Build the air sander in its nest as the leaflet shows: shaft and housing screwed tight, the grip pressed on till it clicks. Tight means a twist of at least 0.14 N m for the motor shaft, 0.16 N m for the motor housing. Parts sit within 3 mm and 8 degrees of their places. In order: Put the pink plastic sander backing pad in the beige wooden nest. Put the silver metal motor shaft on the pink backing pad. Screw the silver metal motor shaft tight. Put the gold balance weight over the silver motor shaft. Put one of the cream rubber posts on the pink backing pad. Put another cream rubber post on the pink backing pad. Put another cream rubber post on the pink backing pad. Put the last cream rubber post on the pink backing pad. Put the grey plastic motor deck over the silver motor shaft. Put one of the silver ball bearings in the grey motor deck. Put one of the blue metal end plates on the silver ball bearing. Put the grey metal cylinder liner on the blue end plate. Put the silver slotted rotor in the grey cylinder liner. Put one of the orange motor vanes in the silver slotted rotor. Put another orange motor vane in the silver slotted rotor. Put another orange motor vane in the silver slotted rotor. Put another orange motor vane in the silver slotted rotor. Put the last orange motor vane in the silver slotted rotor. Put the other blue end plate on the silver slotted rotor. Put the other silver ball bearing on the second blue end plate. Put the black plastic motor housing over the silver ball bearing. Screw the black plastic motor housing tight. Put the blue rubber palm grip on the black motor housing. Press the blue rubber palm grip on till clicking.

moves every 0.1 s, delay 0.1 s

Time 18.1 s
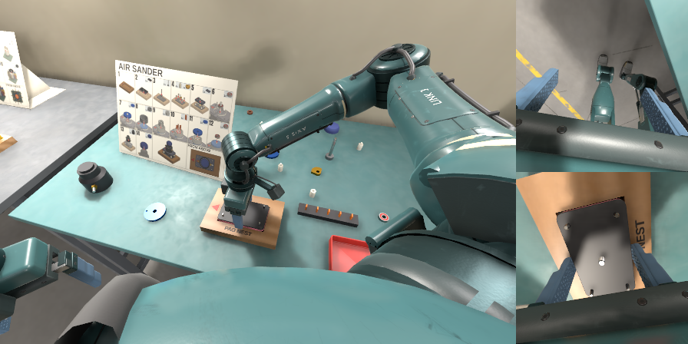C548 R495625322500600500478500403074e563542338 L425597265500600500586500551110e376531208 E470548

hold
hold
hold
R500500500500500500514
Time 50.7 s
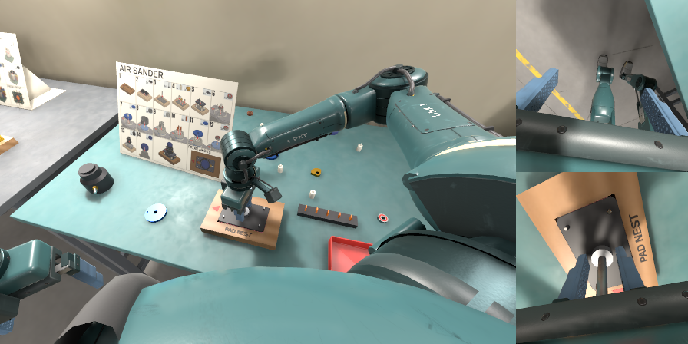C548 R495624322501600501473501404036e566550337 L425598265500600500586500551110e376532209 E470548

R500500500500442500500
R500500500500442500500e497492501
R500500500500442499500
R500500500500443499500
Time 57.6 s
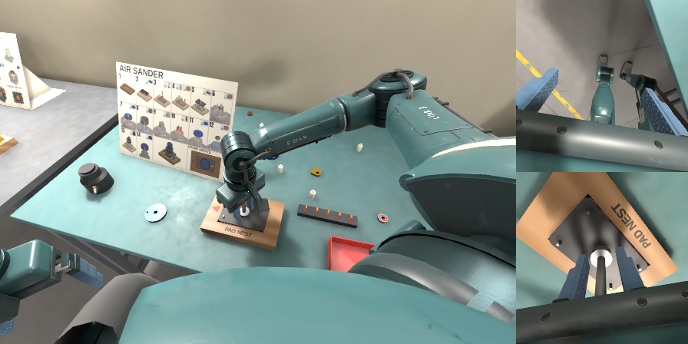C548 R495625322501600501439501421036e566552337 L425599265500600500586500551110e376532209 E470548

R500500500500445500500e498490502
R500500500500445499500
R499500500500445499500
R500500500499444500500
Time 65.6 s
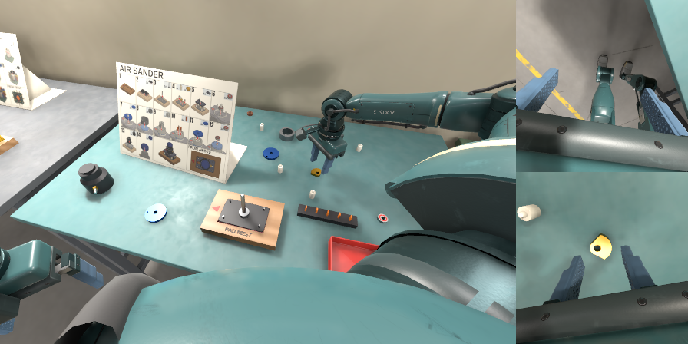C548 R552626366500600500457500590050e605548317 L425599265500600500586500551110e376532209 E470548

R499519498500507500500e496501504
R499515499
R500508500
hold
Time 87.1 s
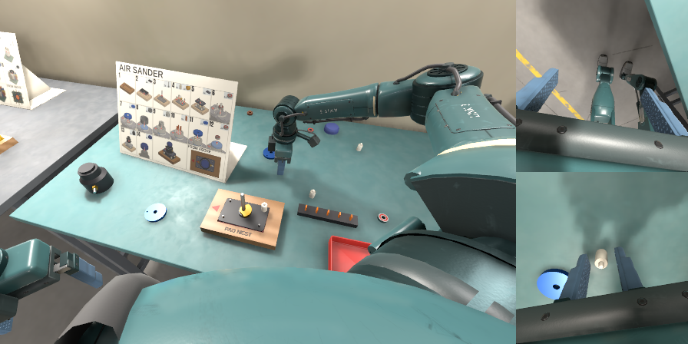C548 R522631368500600500492500400034e582547332 L425598265500600500586500551110e376532209 E470548

hold
hold
hold
hold
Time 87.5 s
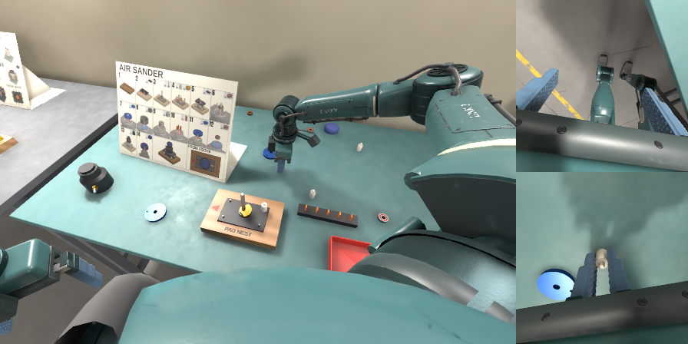C548 R522631368500600500491500400015e582547332 L425598265500600500586500551110e376532209 E470548

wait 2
R500492500
R499484499
R493479495500498500500
R486479487500495499500
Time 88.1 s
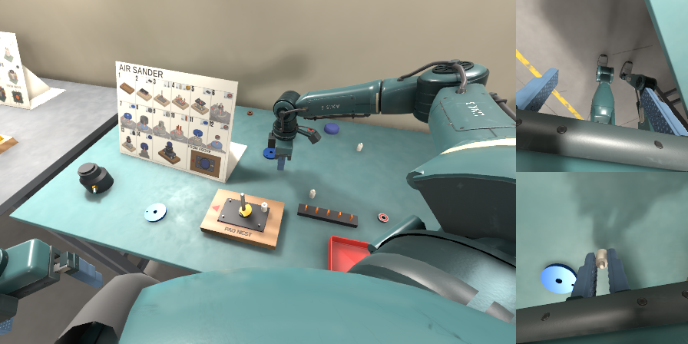C548 R522627368500600500492500400015e583546332 L425598265500600500586500551110e376532209 E470548

R476480478500490499500
R467482469500486500500
R461485464499484500500
R460489462499484500500e476495509
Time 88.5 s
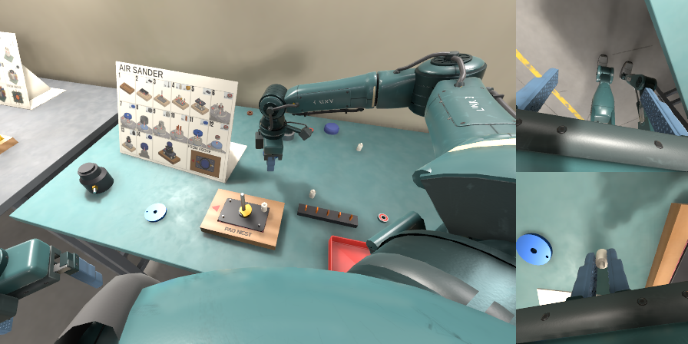C548 R511619357500600501507501400015e581544333 L425598265500600500586500551110e376532209 E470548

R459493462499483500500e470496510
R459495462500483501500
R461498463500484501500
R465501466500485500500
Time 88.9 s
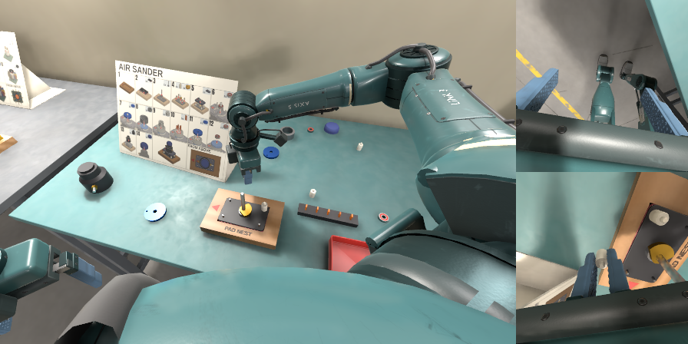C548 R494615341500600500531500405015e569542337 L425597265500600500586500551110e376531209 E470548

R474507474499489500500
R482510483499493500500
R491507493500497501500
hold
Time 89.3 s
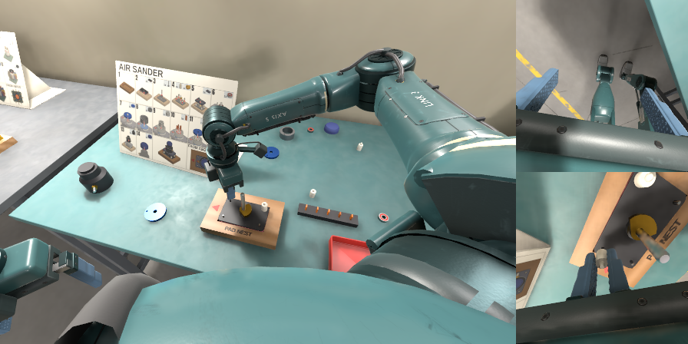C548 R484618332501600500544499410015e558544339 L425597265500600500586500551110e376531208 E470548

hold
R501504500
R501507500
R501509500
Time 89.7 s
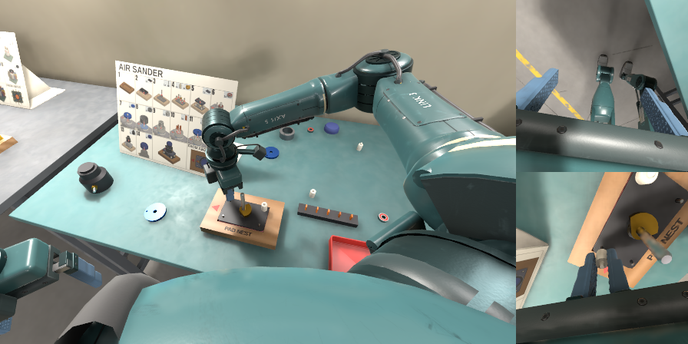C548 R484619332500600500545500410015e557545339 L425597265500600500586500551110e376531209 E470548

R500507500
R500505500
hold
hold
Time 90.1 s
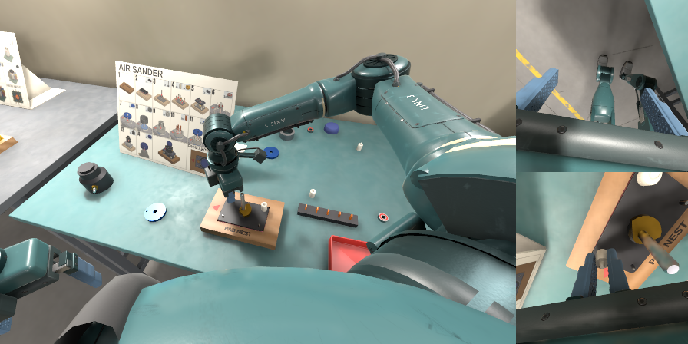C548 R484621332500600500544500410015e557546339 L425597265500600500586500551110e376531209 E470548

hold
R500502500
R500503500
R500503500
hold
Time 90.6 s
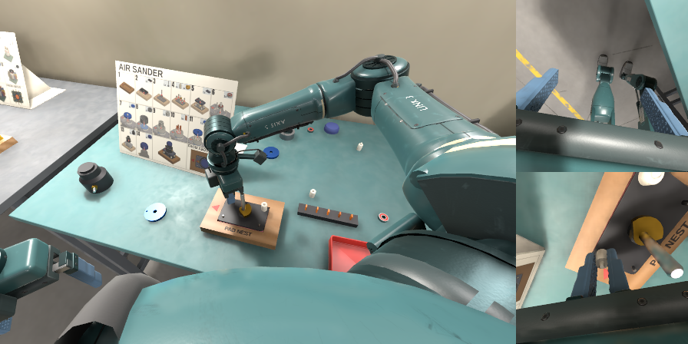C548 R484622332500600500544500410015e557547339 L425597265500600500586500551110e376531208 E470548

hold
hold
R500500500500499500511
hold
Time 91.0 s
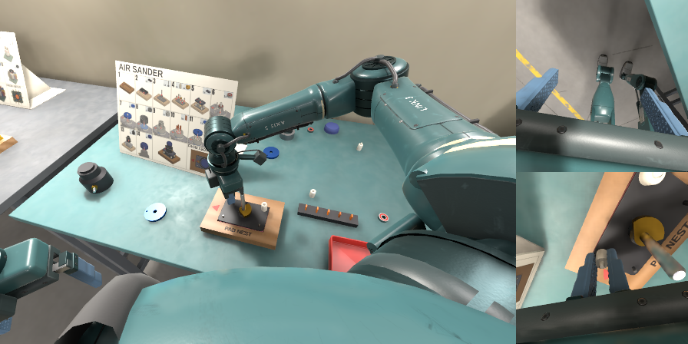C548 R484623332500600500545500410015e557547339 L425597265500600500586500551110e376531208 E470548

hold
hold
R500494500
R500483500
R500471500
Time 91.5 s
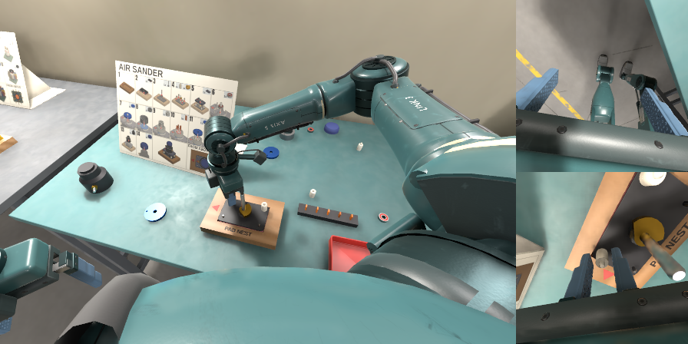C548 R484622332500600500545500411026e557547339 L425597265500600500586500551110e376531208 E470548

R499463501
R503461501500501500508
R510464502
R523473504500502499500
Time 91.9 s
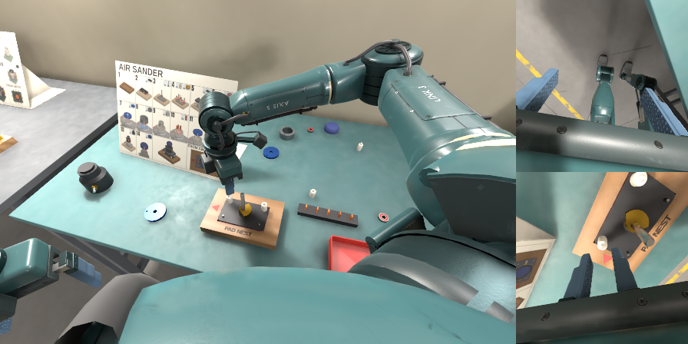C548 R485608332500600500545501411031e559540339 L425597265500600500586500551110e376531208 E470548

R537484507500504499500
R548495508499505500500
R554505509500506500500e552501483
R556513509500506499500e552503479
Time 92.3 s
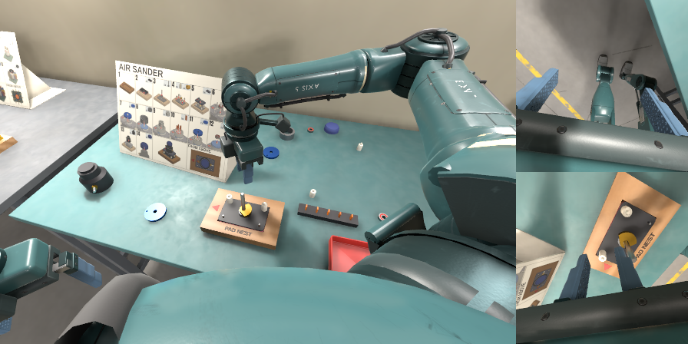C548 R499600334500600500541500409034e574537336 L425597265500600500586500551110e376531208 E470548

R556517509500505499500e551505475
R555521509500505500500e547507472
R554523508500505500500
R551526508500505499500
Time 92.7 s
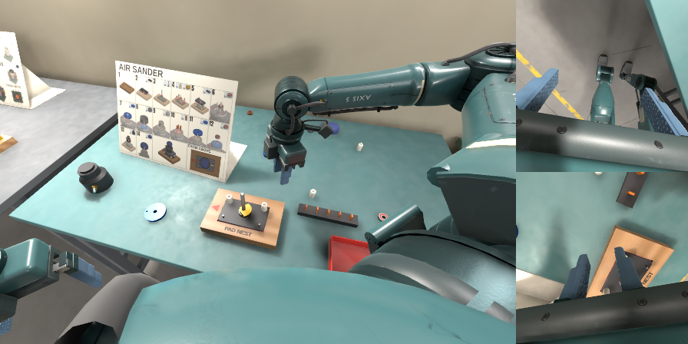C548 R521607338500600500533500406034e595539326 L425598265500600500586500551110e376532208 E470548

R548528508500505499500
R539526507500504500500
R527522504500503500500
R515516502
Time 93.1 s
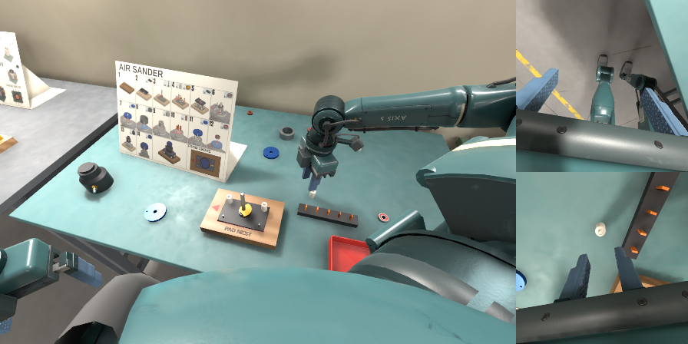C548 R539617341500600500527500404034e608542315 L425598265500600500586500551110e376532208 E470548

hold
hold
hold
hold
hold
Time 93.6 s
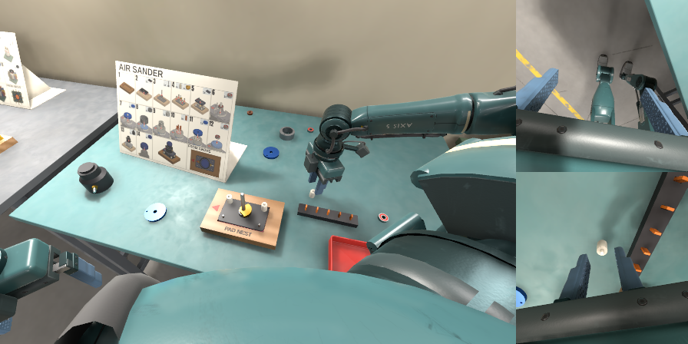C548 R545622342500600500525500403034e610542313 L425598265500600500586500551110e376532209 E470548

R499509500
R499518500
R499521499
R499516500
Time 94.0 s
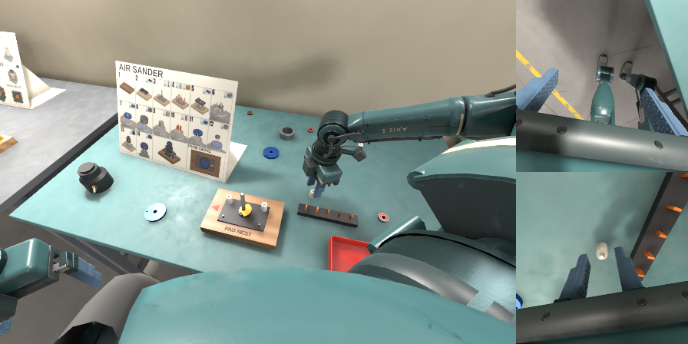C548 R544627342500600500525500403034e609543314 L425598265500600500586500551110e376532208 E470548

R500509500
hold
hold
R500500500500500500466
hold
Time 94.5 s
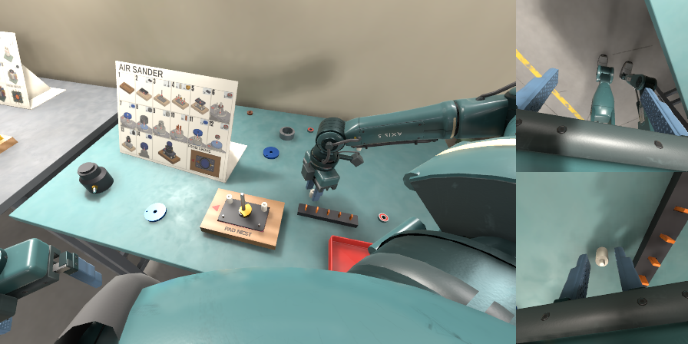C548 R544630342500600500525500403034e607544315 L425598265500600500586500551110e376532209 E470548

hold
hold
hold
hold
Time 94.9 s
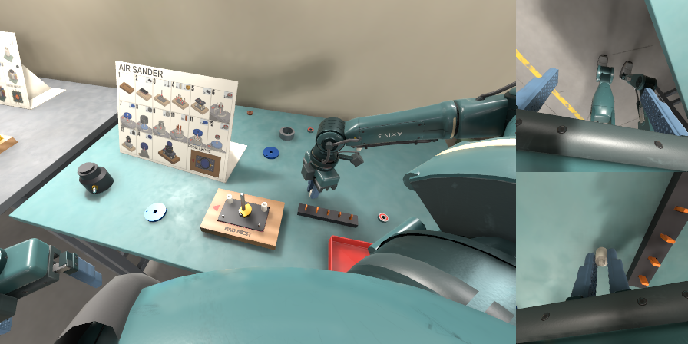C548 R544630342500600500525500403014e607544315 L425598265500600500586500551110e376532209 E470548

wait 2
R500492500
R499484499
R492477497500498500500
R483475494500495500500
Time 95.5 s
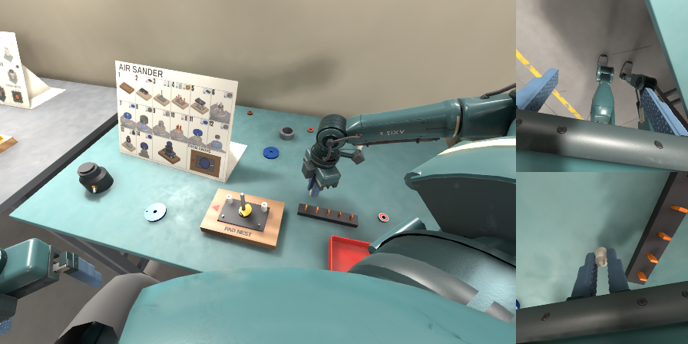C548 R544627342500600500525500403014e608544314 L425598265500600500586500551110e376532208 E470548

R471471491500490500500
R462469487500487500500
R457469485500486500500e474492525
R455470484500485500500e468490527
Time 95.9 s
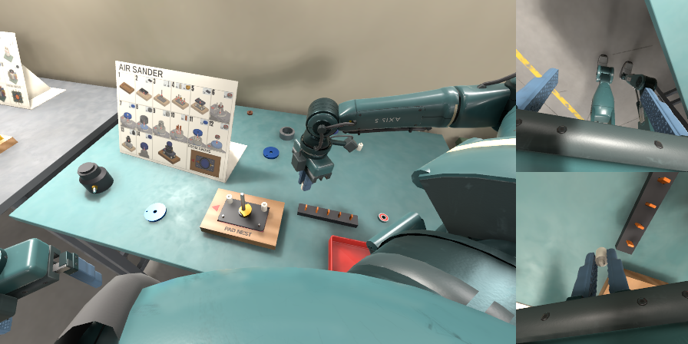C548 R533615338500600500537500407014e604542319 L425598265500600500586500551110e376532209 E470548

R454472484499485500500e464489526
R452475483499484500500
R451477483500484500500
R450480482500484500500
